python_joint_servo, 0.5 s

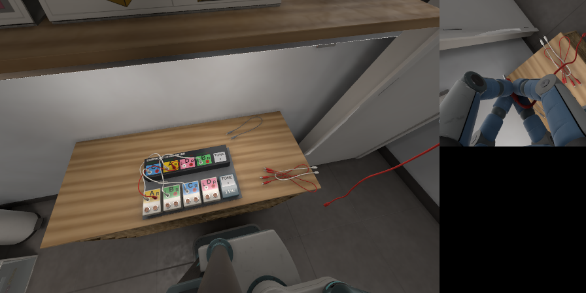R joints 2 -65 2 42 -38 108 -82, 382 302 510, 40 37 -84, -91 8 -40, 5, tips 0 -12 155, 12 0 158, 0 12 157, -11 0 158. Torso joints 520. Base. Head 78 60. Camera -46 228 695, 10 49 -87, 98 -21 0
arm.servo_j([0.027, -1.136, 0.042, 0.738, -0.669, 1.884, -1.440])
arm.gripper.move(0.005)
arm.move_thumb(0.000, -0.012, 0.155)
arm.move_index(0.012, 0.000, 0.158)
arm.move_middle(0.000, 0.012, 0.157)
arm.move_ring(-0.011, 0.000, 0.158)
torso.move(0.520)
base.move(0.000, 0.000, 0.000)
head.move(1.363, 1.048)

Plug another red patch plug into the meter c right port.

arm.servo_j([0.034, -1.142, 0.037, 0.748, -0.678, 1.878, -1.431])
arm.gripper.move(0.000)
arm.move_thumb(0.000, 0.006, 0.144)
arm.move_index(-0.022, 0.000, 0.133)
arm.move_middle(0.000, -0.019, 0.134)
arm.move_ring(0.023, 0.000, 0.133)
